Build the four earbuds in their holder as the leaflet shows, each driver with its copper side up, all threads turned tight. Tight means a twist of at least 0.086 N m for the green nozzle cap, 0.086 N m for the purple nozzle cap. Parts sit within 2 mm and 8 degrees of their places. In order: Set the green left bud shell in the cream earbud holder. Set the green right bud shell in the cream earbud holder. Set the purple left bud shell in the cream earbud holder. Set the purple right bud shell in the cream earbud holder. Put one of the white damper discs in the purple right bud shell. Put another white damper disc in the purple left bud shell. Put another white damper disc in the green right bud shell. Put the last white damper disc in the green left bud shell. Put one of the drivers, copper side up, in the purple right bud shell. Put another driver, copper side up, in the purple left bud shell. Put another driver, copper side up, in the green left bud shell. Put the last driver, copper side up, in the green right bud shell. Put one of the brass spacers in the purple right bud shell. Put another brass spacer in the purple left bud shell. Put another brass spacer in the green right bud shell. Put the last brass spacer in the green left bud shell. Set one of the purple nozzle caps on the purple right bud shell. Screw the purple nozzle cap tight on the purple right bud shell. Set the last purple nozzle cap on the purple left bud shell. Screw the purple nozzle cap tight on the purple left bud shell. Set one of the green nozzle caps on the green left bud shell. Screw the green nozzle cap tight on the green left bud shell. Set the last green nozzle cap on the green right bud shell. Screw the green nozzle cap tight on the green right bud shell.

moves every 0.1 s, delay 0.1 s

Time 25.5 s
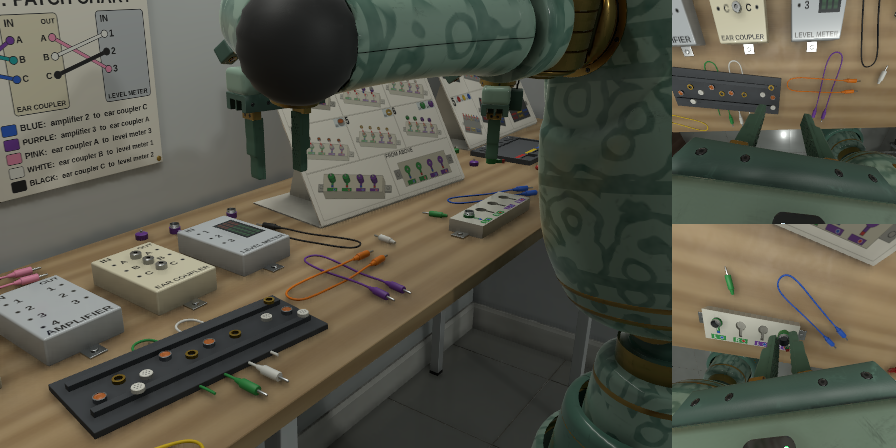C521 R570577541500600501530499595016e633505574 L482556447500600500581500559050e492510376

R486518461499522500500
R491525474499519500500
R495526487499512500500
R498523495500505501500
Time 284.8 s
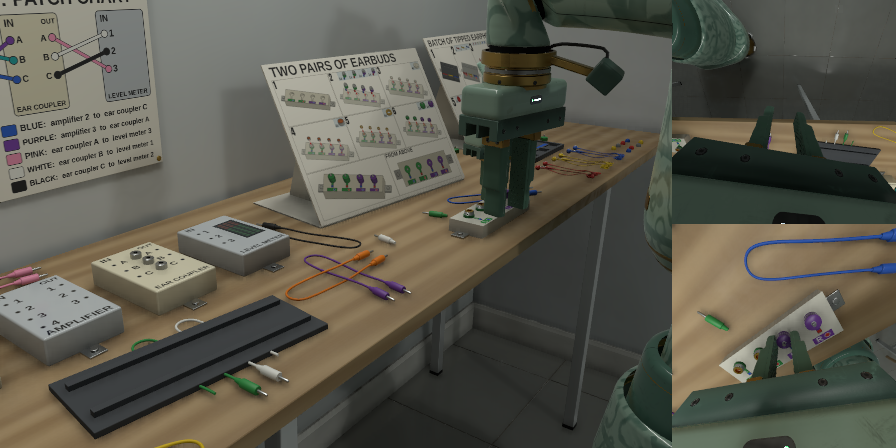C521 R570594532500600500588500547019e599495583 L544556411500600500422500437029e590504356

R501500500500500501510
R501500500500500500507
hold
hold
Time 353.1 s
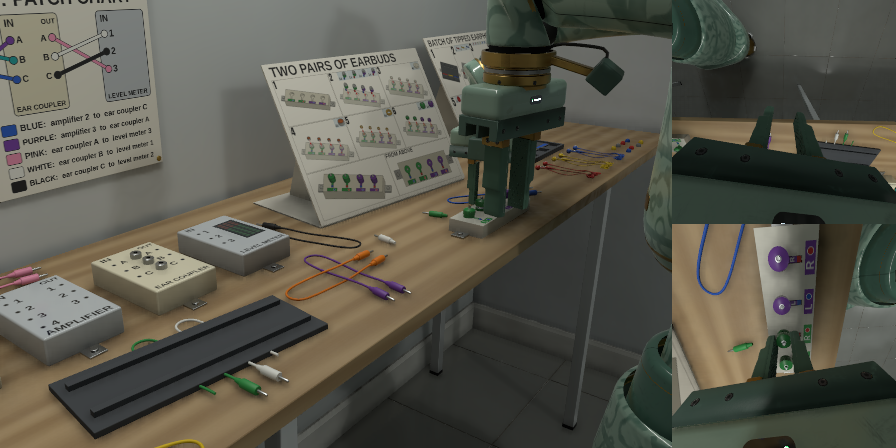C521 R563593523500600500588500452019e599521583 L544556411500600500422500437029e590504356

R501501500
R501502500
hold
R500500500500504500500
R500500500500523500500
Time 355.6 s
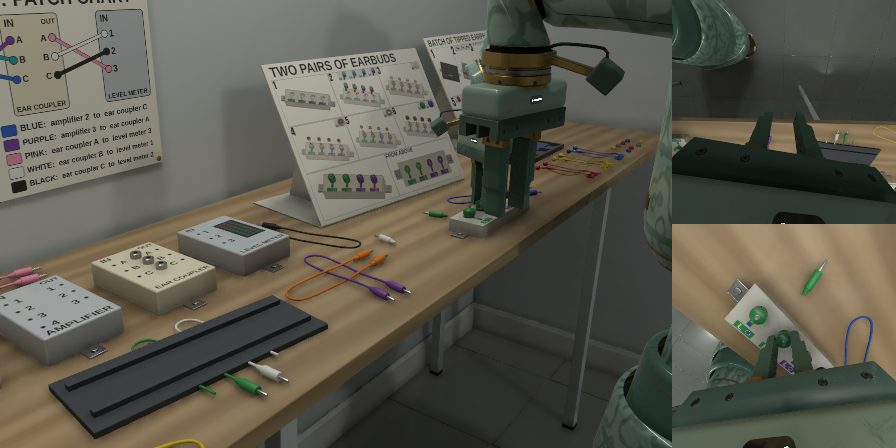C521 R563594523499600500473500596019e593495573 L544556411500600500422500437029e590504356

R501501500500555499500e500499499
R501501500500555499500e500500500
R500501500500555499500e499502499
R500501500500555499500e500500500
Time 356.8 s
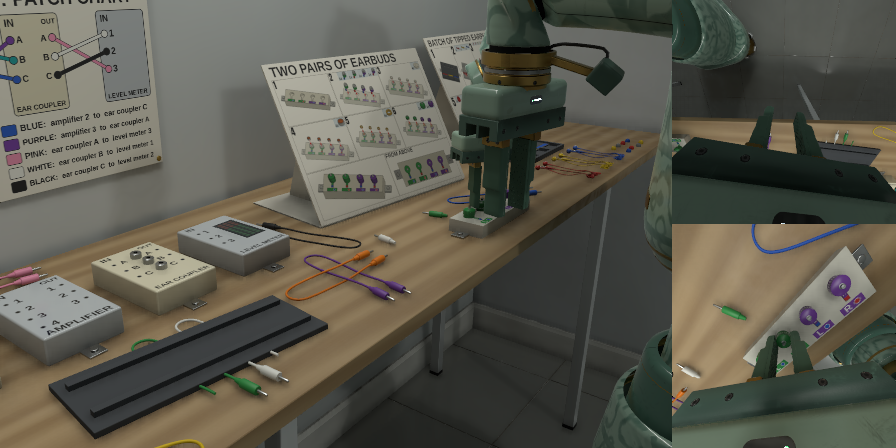C521 R563594523500600500596500528025e593490569 L544556411500600500422500437029e590504356

hold
R500499500500496500500
R500499500500476501500
R500500500500455501500
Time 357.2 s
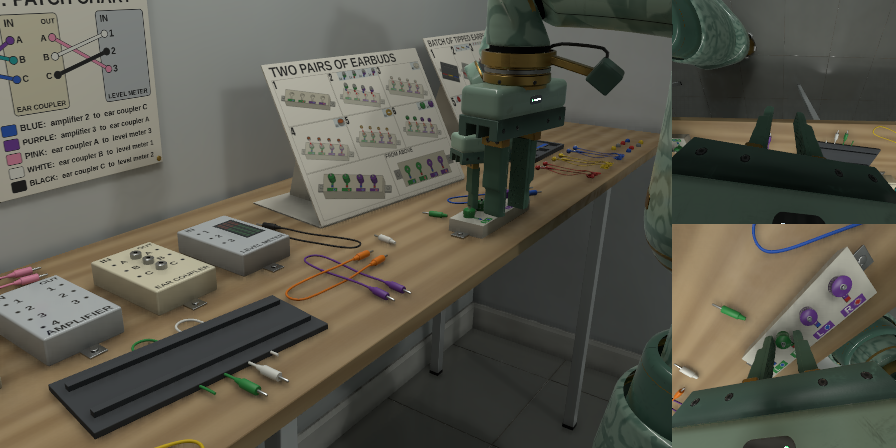C521 R563594523500600500595500531026e593491569 L544556411500600500422500437029e590504356

R501500500500446501500
R500499500499444501500
R500499500499444501500
R500500500500445501500
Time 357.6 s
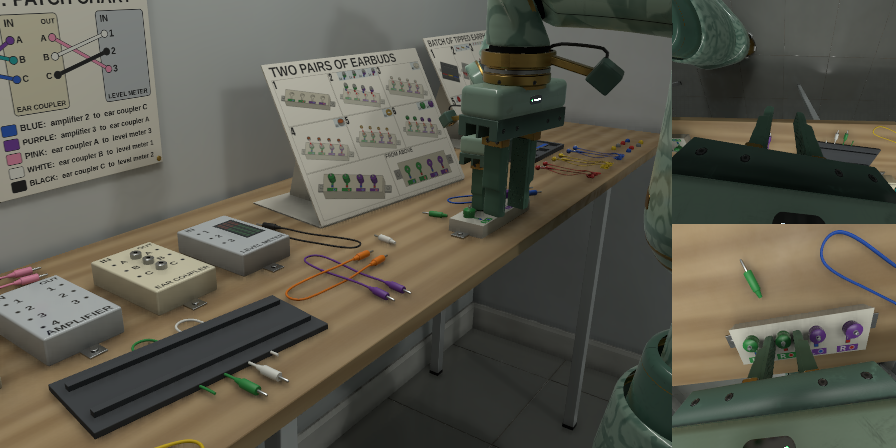C521 R563594523500600500548500588026e594497574 L544556411500600500422500437029e590504355

R501500500500444501500
R500499500500444501500
R500499500500444501500e502510505
R501500500500444501500
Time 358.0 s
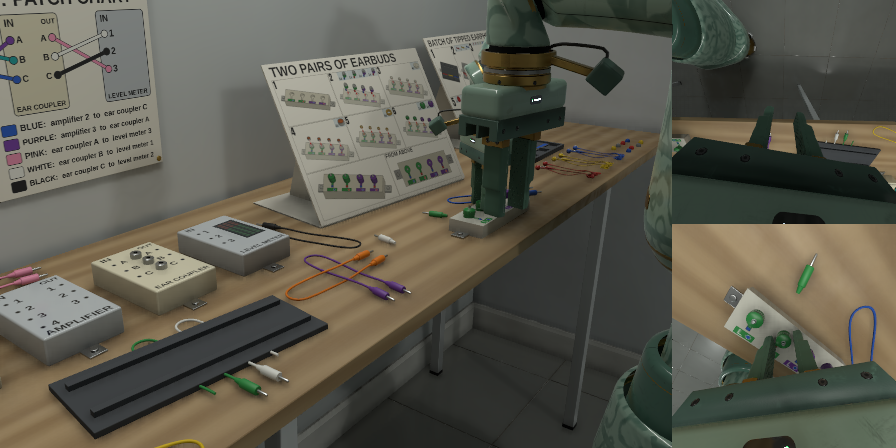C521 R563594523500600500465500594026e595504578 L544556411500600500422500437029e590504355

R501500500499444501500
R500500500499445501500
R500500501500445501500
R500499500500444502500
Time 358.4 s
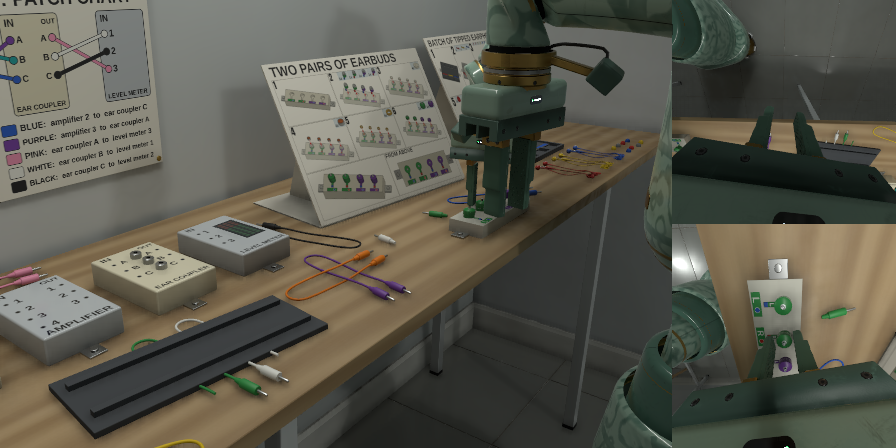C521 R563594523500600500407500536026e596509581 L544556411500600500422500437029e590504355

R500499499499444502500
R501500500500444501500
R500500501500445501500
R500500500500445501500e502508502
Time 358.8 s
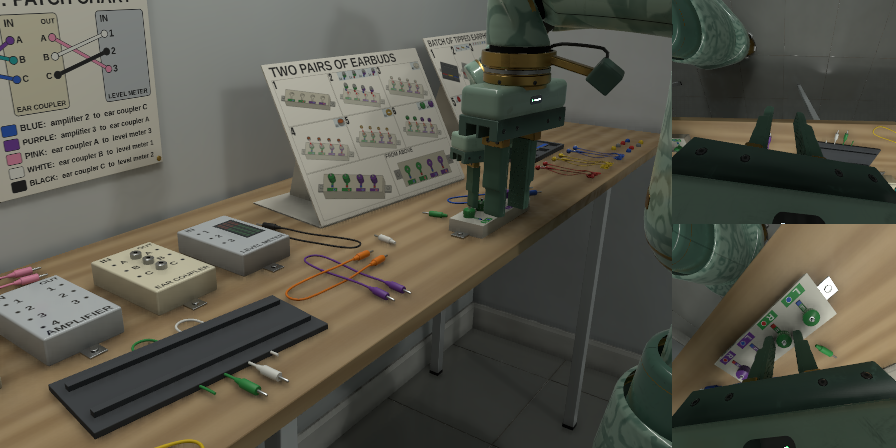C521 R563594523500600500412500453026e598515582 L544556411500600500422500437029e590504355

R500500500500444501500
R501499500500444501500
R500499500499444501500
R500500500499444501500
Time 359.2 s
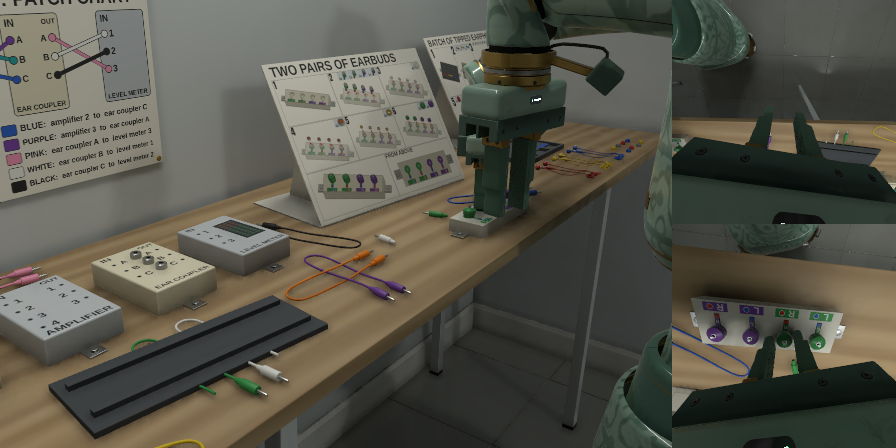C521 R563594523500600500487500401026e599520583 L544556411500600500422500437029e590504355

R500500500500444502500
R500499500500444502500
R501500500500445501500
R501500500500449501500
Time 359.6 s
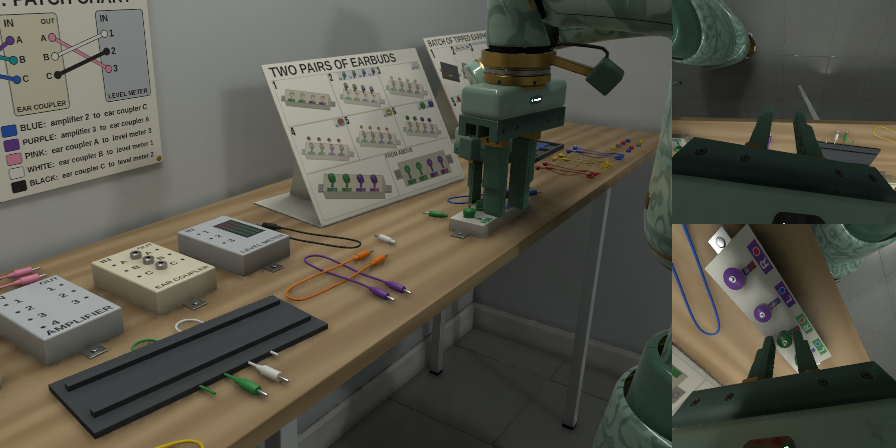C521 R563594523500600500558500418026e600524584 L544556411500600500422500437029e590504355

R500500500500468500500
R500499500500489500500
hold
hold
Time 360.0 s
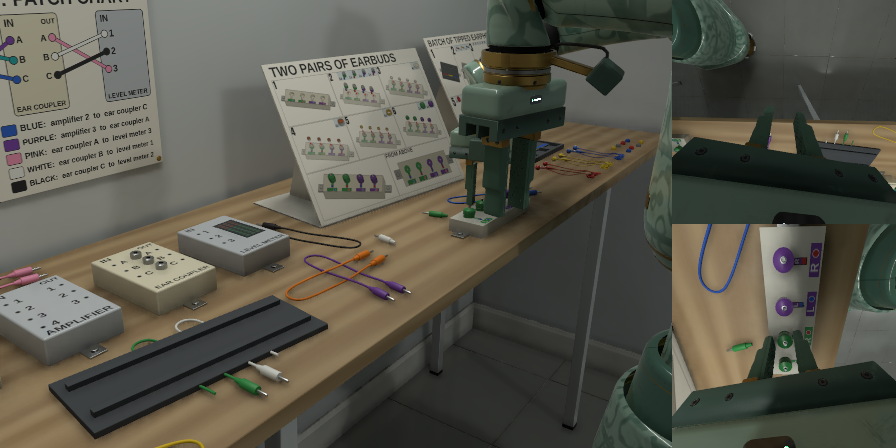C521 R563594523500600500590500456026e601527584 L544556411500600500422500437029e590504355

R501500499500500500500
R501500499500500500484
hold
hold
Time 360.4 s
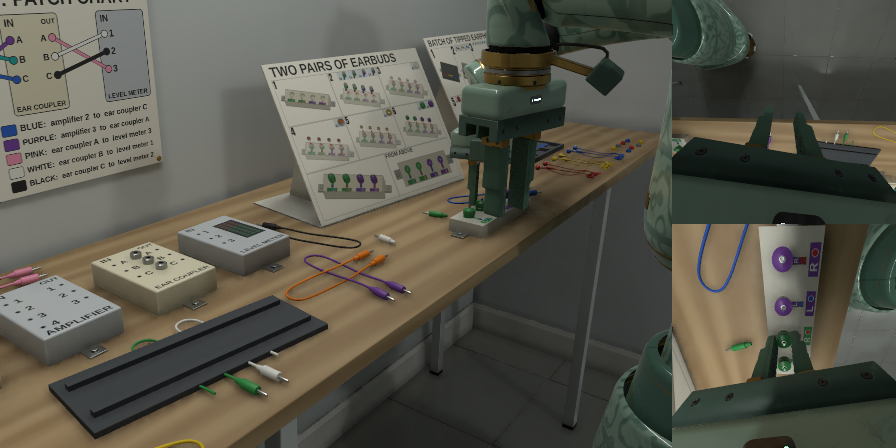C521 R563594523500600500590500456019e601527584 L544556411500600500422500437029e590504355

hold
R501499500500504500500
R501499500500525500500
R500500500500547499500
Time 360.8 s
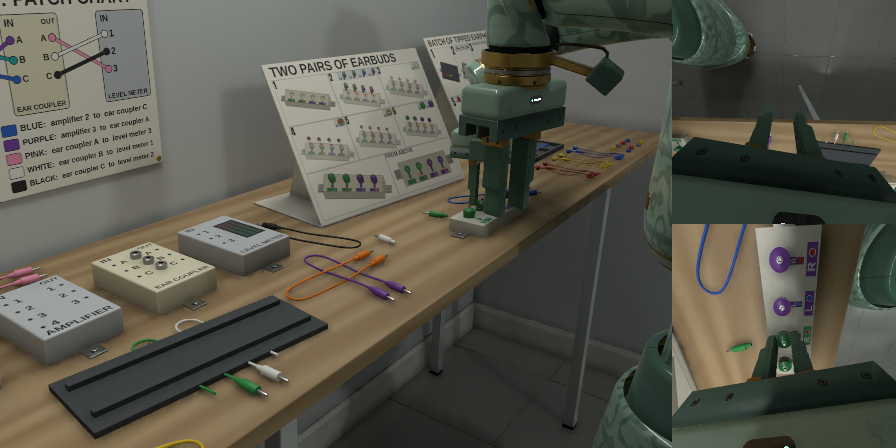C521 R563594523500600500586500449019e601527584 L544556411500600500422500437029e590504356

R500500500500556499500
R500499500500558499500
R500499500500559499500
R500500500500559499500
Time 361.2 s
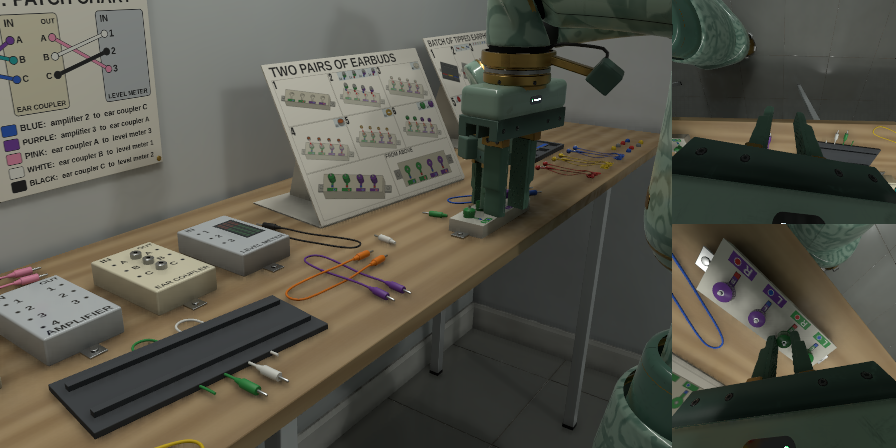C521 R563594523500600500519500402019e600523584 L544556411500600500422500437029e590504356

R501500500500558499500
R501500500501558499500e496485497
R500500500501559499500
R500500500500559498500
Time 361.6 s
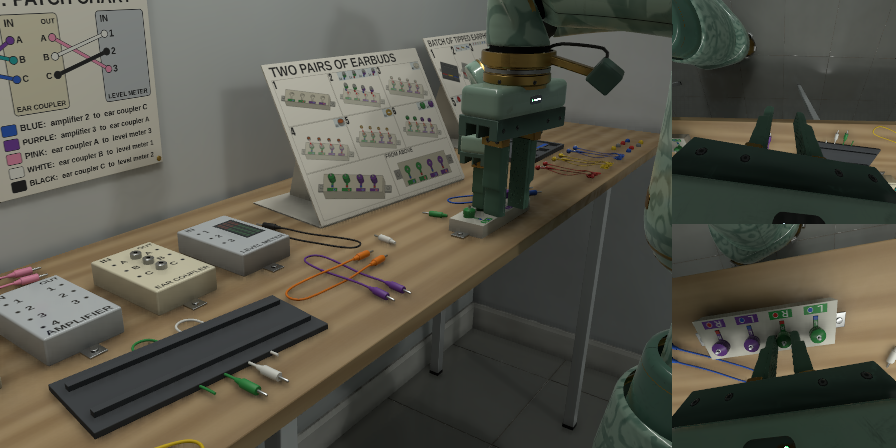C521 R563594523500600500435500424019e598517583 L544556411500600500422500437029e590504355

R501500500500558499500
R501500500500558499500
R501500500500559499500
R501500500500559498500
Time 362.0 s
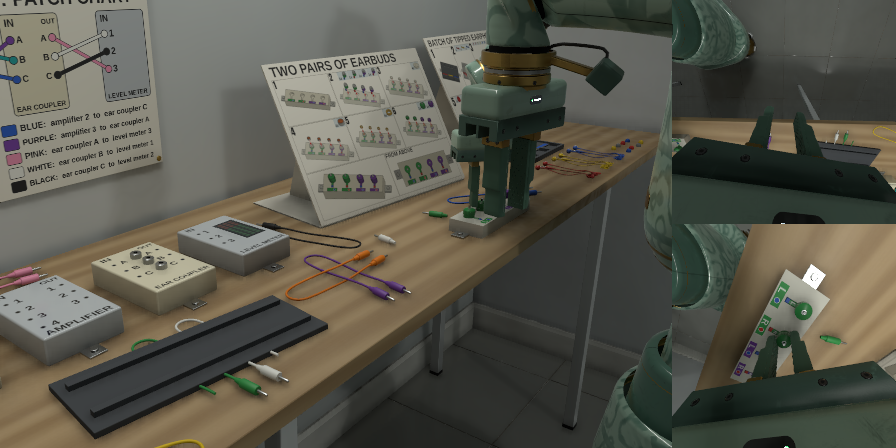C521 R563594523499600500400499503019e597512582 L544556411500600500422500437029e590504356

R501500500500558498500
R501500500501558498500
R501500500501559499500
R501500500500559499500
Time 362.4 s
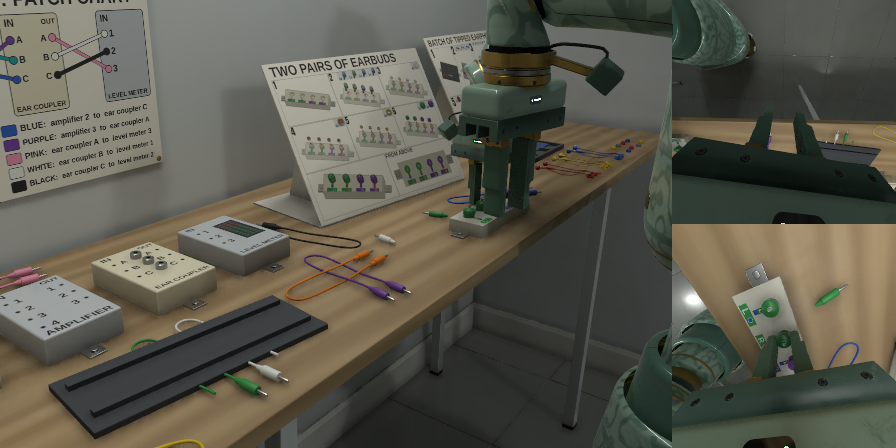C521 R563594523500600500439500579019e595506579 L544556411500600500422500437029e590504355

R501500500500558499500
R501500500500558499500e496483489
R501500500500559499500
R501500500500559498500
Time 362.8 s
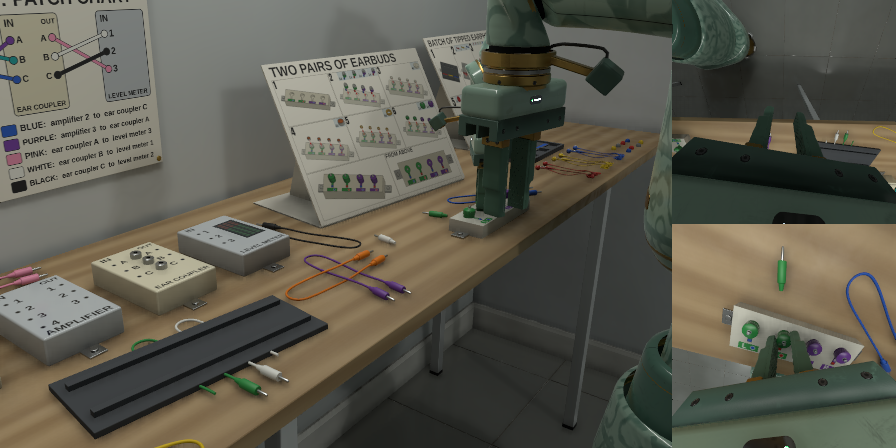C521 R563594523499600500524500597019e594500576 L544556411500600500422500437029e590504356

R501500500500558498500
R501500500501554499500
R501500500501534500500
R501500500500512500500
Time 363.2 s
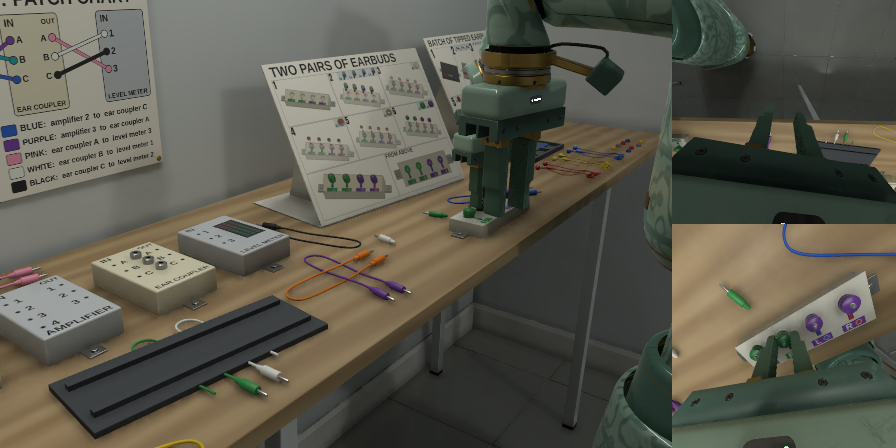C521 R563594523500600500587500549019e593493571 L544556411500600500422500437029e590504356

hold
hold
R501500500500500500510
R501500500500500500507
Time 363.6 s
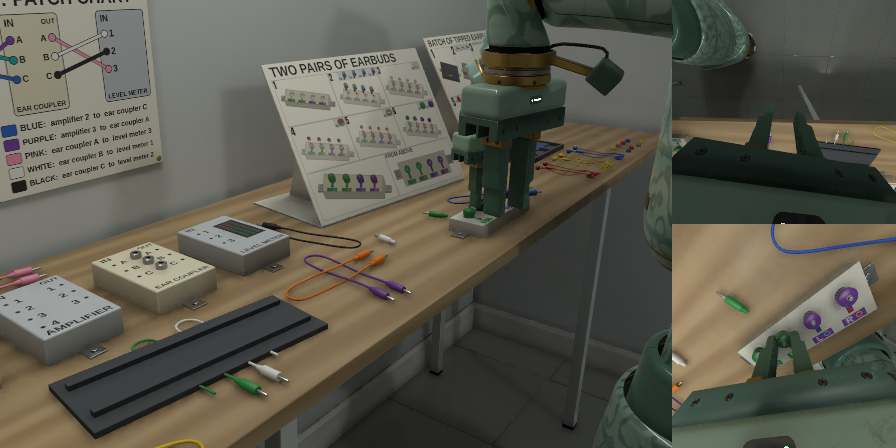C521 R563594523499600500589501545019e593492571 L544556411500600500422500437029e590504356

hold
hold
R500500500500486500500
R500500500500463500500
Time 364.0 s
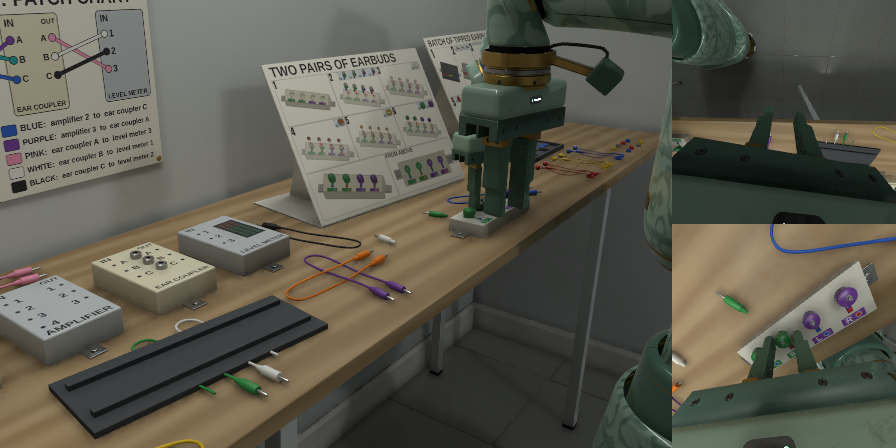C521 R563594523500600500588500547026e593492571 L544556411500600500422500437029e590504356

R500499501500447501500
R500499501500442501500
R500500500500441501500
R500500499499441501500
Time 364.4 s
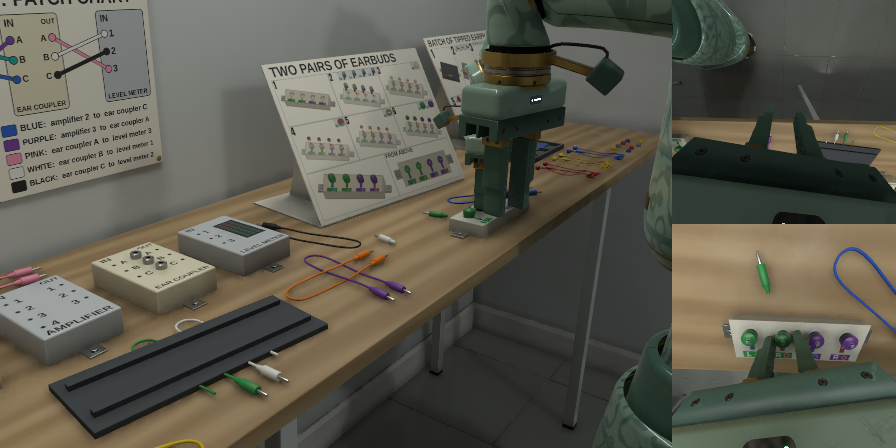C521 R563594523500600500517500598026e594500576 L544556411500600500422500437029e590504356

R500499500499442501500
R500499500500442502500e502511505
R500500500500442501500
R500500500500441501500
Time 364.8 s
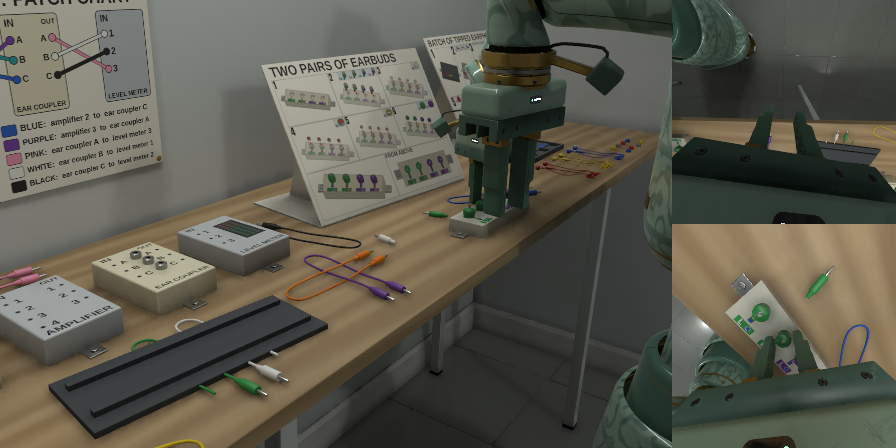C521 R563594523500600500443500582026e595504579 L544556411500600500422500437029e590504356

R501500500499441501500
R501500500499442501500
R500500500500442501500
R500499500500441502500
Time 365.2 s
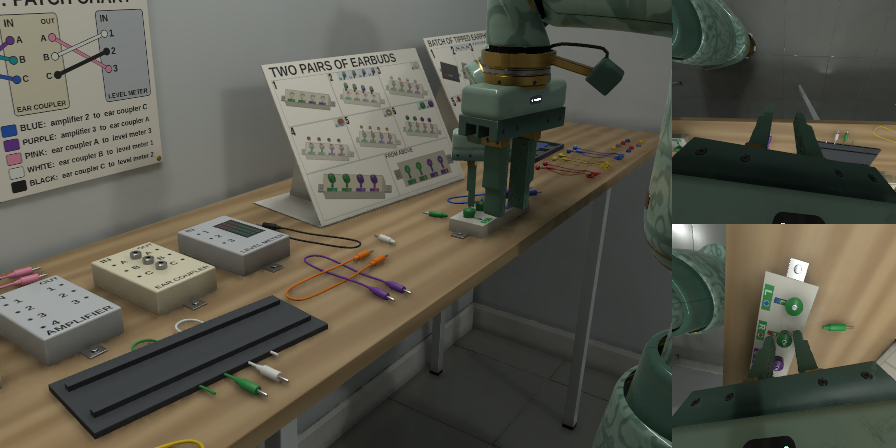C521 R563594523500600500400500508026e597511581 L544556411500600500422500437029e590504355

R500499500499441502500
R500500500500442501500e502509502
R501500500500442501500
R501500499500441501500
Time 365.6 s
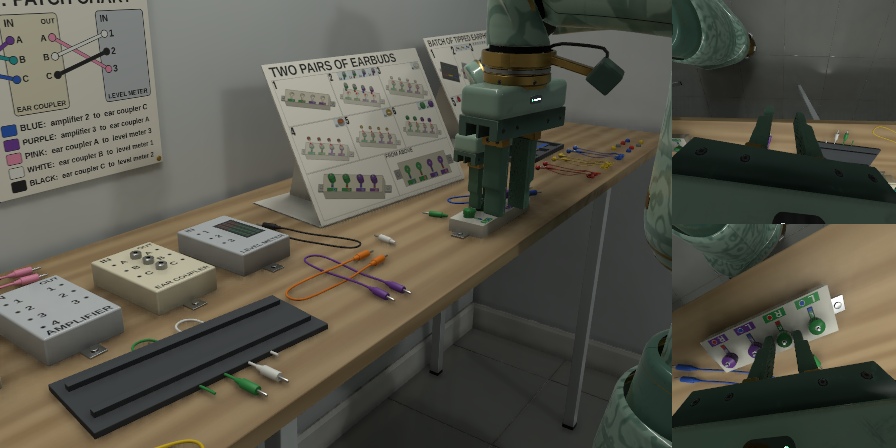C521 R563594523500600500432500427026e598516583 L544556411500600500422500437029e590504355

R500500500500441501500
R500500500499442501500
R500500500499442501500
R501500500500441502500
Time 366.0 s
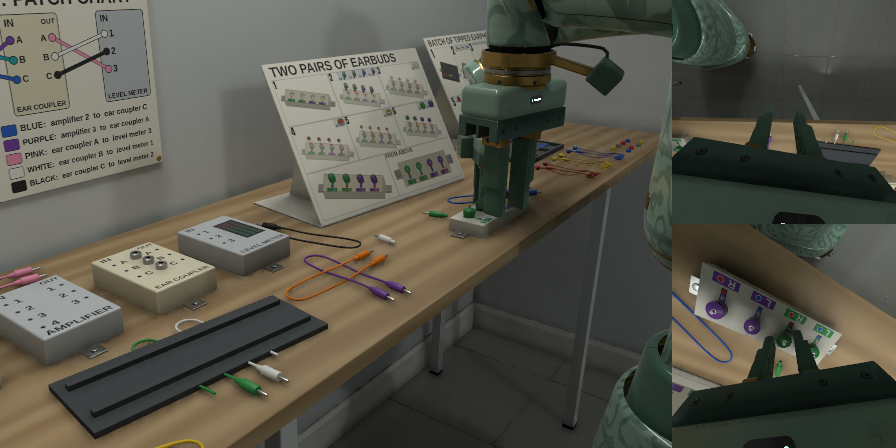C521 R563594523501600500514500401026e599521583 L544556411500600500422500437029e590504355

R500499500500441502500
R500499500499442501500
R501500500500455500500
R501500500500478501500
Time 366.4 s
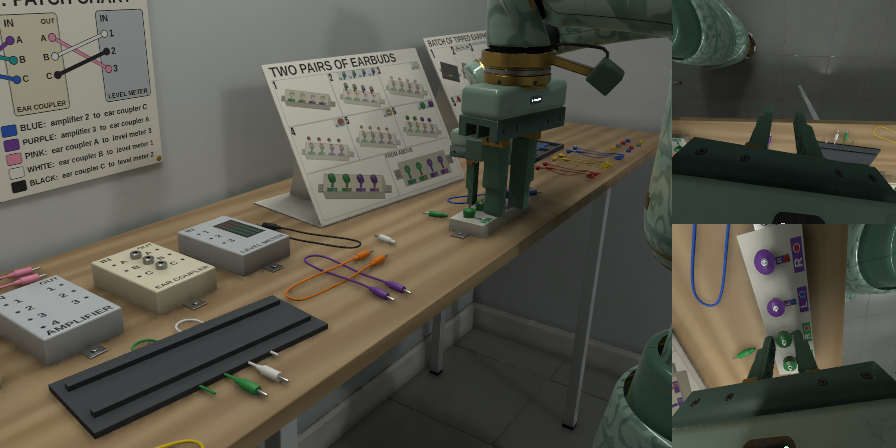C521 R563594523500600500585500447026e601526584 L544556411500600500422500437029e590504355

hold
hold
hold
R500500500500501500484
hold
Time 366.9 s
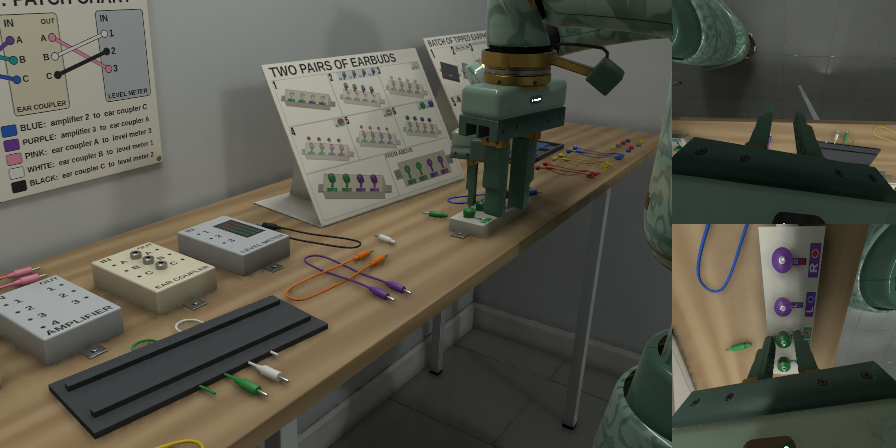C521 R563594523500600500590500456026e601527584 L544556411500600500422500437029e590504355

hold
hold
R500499500500513499500
R500499500500537499500
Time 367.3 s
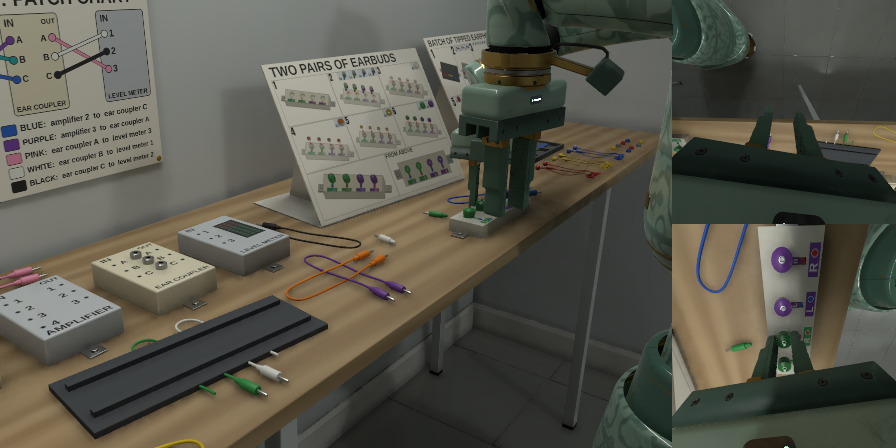C521 R563594523500600500588500453019e601527584 L544556411500600500422500437029e590504356

R500500499500553499500
R501500499500557499500
R501499500500558499500
R500499500501559499500e496485499
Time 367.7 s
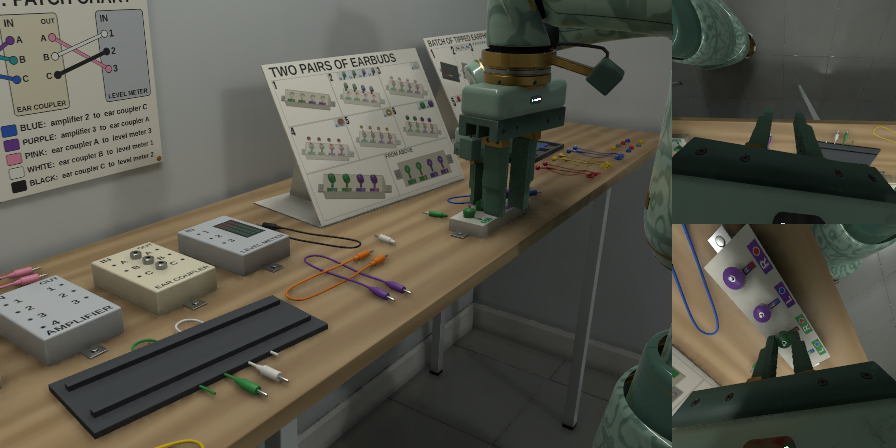C521 R563594523500600500540500408019e600524584 L544556411500600500422500437029e590504356

R500500500501559499500
R500500500500559499500
R501499500500558499500
R501499500500558499500
